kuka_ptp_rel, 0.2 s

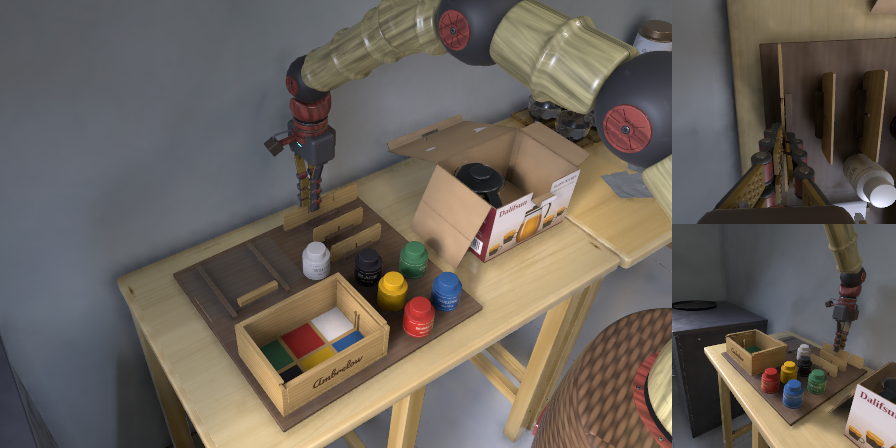R joints 12 58 17 54 0 51 94, 782 -162 813, -1 1 -100, -96 28 1, 2. Torso joints 262. Camera 144 580 1640, 45 -58 -67, -78 -62 1

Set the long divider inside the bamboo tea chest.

PTP_REL {A1 -0.30, A2 -4.23, A3 0.21, A4 2.71, A5 0.00, A6 1.28, A7 0.31}
GRIP(0.0)
